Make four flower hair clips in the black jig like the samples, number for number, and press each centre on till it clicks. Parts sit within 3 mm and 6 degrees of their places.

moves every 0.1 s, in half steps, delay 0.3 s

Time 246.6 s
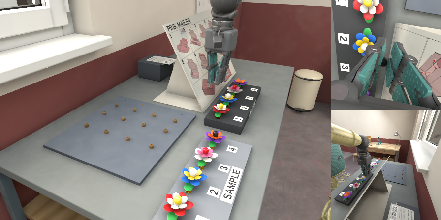C529 R544573440499600499419500559012e620478523

R570514572e606600546
R561522561e590604537
R540526542e557582523
R521528521
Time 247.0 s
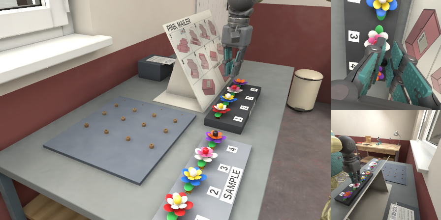C529 R560574457499600499419500559012e645495536

R506518506
hold
hold
hold
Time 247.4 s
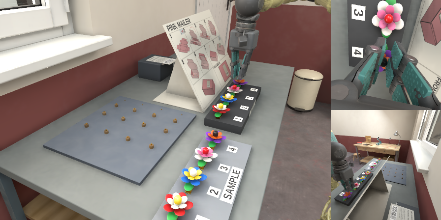C529 R567580465500600499419501559012e659513542

R506502506
R509504513e522542509
R511504513e522546509
R509506511e514532505
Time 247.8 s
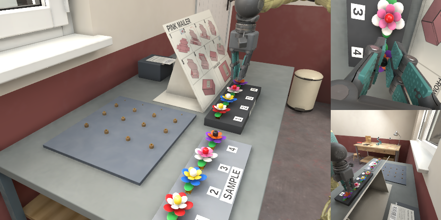C529 R567580465500600500419500559012e659513542

R504508504e506516502
R500508500e498504500
R500508498
R500506498
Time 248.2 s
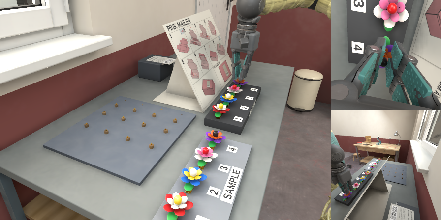C529 R569581468500600499419501559012e663521543

R500506500
R500504500
hold
R500500498
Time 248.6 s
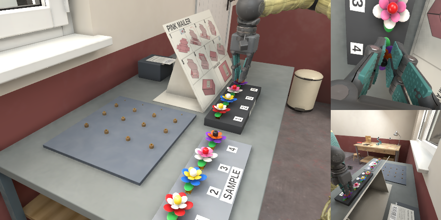C529 R569583467500600500419500559012e663521543

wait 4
R500500498
hold
R500500498
R500500498
hold
hold
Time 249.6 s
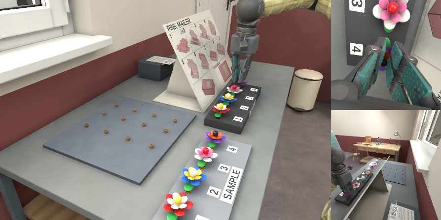C529 R569583467500600500419500559012e663521543

R500504498
R498508498
R498512498
R500518498
R500520500
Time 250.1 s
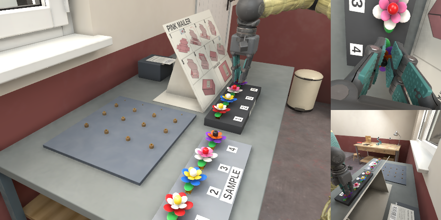C529 R569584467500600500419501559012e662521543

R500524500
hold
R500520498
R500512500
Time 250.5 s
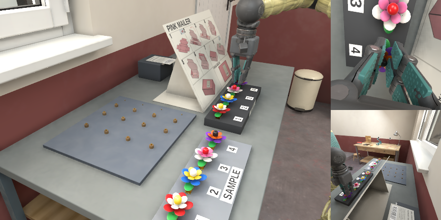C529 R569584467500600501419500559012e662520543

R500504500
R500498500
R500492498
R500492498
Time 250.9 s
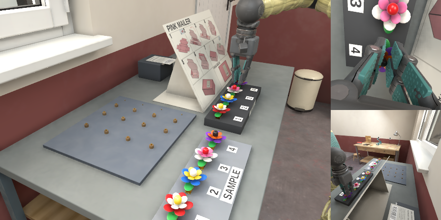C529 R569584467501600501419500559012e662520543

hold
hold
hold
R500502500
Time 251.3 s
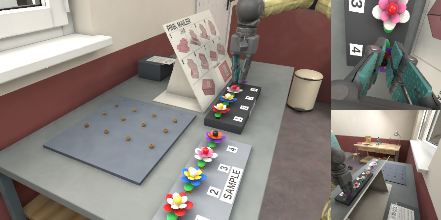C529 R569583467500600500419500559012e662521543

R500504498500500500510
R500504498
hold
hold
R500498500
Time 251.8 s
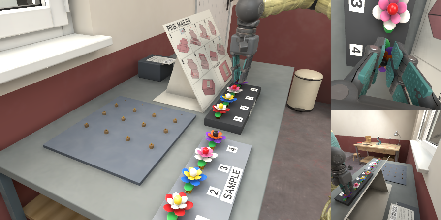C529 R569584467500600499419501559020e662521543

R500488500
R500476498500500500540
R500460498502502500540
R502444498502502500540
R506426494500500500540e502498500
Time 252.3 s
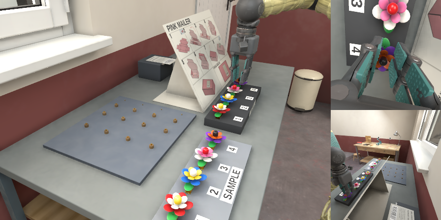C529 R569583467500600499419501559023e662521543

R515416491500498500540e502500500
R517424491500500500536
R517436491
R513454491
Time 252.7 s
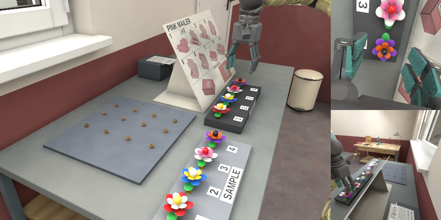C529 R570571467500600500419500559076e663519543

R508470494
hold
R500496498
hold
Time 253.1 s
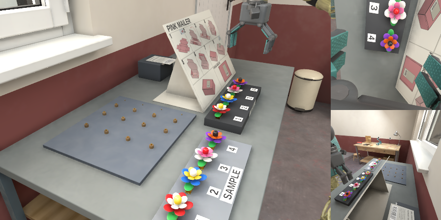C529 R573557465499600500419499559112e664517543

hold
hold
hold
hold
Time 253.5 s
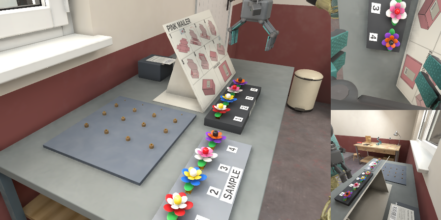C529 R574556465500600500419500559112e664517543

hold
hold
hold
hold
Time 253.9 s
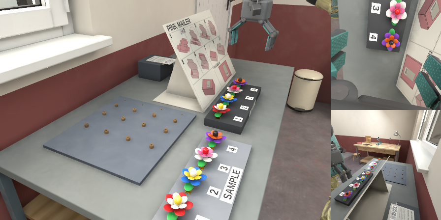C529 R574556465500600500419500559112e664517543

hold
hold
hold
hold
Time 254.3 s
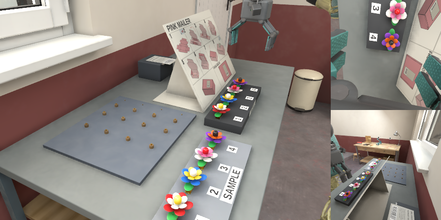C529 R574556465500600500419500559112e664517543

done
